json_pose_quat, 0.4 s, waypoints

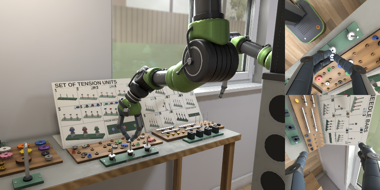R 457 -266 256, 69 -8 -72, 72 4 69, 126, tips 0 -75 146, 12 74 147, -12 74 147. L 384 241 88, -2 -2 -100, 67 74 -3, 4, tips 0 11 145, 12 -10 147, -12 -12 147. Base. Camera -420 669 423, 84 -50 -19, -51 -86 2
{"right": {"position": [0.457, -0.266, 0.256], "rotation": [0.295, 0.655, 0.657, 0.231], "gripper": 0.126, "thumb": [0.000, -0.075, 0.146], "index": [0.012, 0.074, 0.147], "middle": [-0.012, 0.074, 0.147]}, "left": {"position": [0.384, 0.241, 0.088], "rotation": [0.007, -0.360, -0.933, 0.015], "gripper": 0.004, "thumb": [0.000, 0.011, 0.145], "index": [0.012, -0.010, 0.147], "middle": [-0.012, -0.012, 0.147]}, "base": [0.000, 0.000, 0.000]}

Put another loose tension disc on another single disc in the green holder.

{"right": {"position": [0.456, -0.267, 0.256]}, "left": {"position": [0.384, 0.240, 0.077], "rotation": [0.020, -0.357, -0.934, -0.011], "gripper": 0.000, "thumb": [0.000, 0.004, 0.143], "index": [0.012, -0.005, 0.145], "middle": [-0.012, -0.008, 0.145]}}
